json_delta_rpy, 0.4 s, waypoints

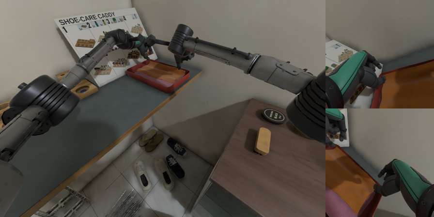R 745 86 72, 38 6 -92, 92 -10 37, 13, tips 15 27 124, 15 66 125, 7 43 74, -10 40 66, -21 39 60. L 836 270 74, 42 -18 -89, -88 14 -44, 13, tips 15 -27 124, 15 -67 125, 7 -44 74, -10 -40 66, -22 -39 60. Base. Head 14 30. Camera 192 22 313, 70 21 -69, 24 -97 -6

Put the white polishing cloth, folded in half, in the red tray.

{"right": {"position": {"x": -20.9, "y": 1.1, "z": 36.0}, "rotation": {"roll": -0.1, "pitch": 0.5, "yaw": 0.7}, "thumb": {"thumb_x": 0.2, "thumb_y": -1.0, "thumb_z": -0.3}, "index": {"index_x": -0.1, "index_y": -0.3, "index_z": 0.0}, "middle": {"middle_x": -0.1, "middle_y": 0.1, "middle_z": -0.5}, "ring": {"ring_x": 0.0, "ring_y": 0.0, "ring_z": 0.1}, "little": {"little_x": 0.6, "little_y": 0.1, "little_z": -0.5}}, "left": {"position": {"x": -20.9, "y": 1.1, "z": 36.0}, "rotation": {"roll": 0.3, "pitch": 1.6, "yaw": 0.0}, "thumb": {"thumb_x": 0.0, "thumb_y": 0.6, "thumb_z": 0.1}, "index": {"index_x": 0.6, "index_y": 0.0, "index_z": -0.2}, "middle": {"middle_x": -0.1, "middle_y": -0.2, "middle_z": -0.5}, "ring": {"ring_x": -0.1, "ring_y": -0.1, "ring_z": -0.7}, "little": {"little_x": 0.3, "little_y": 0.0, "little_z": 0.1}}}
